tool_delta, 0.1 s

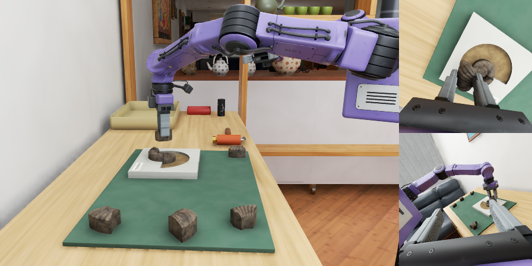R 222 47 1300, -51 7 -86, -84 18 51, 94. L -115 266 1029, -1 100 0, 29 0 -96, 35. Camera 371, 0 26 97, 100 0 0

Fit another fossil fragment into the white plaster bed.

R500500500 L500499535500500501465
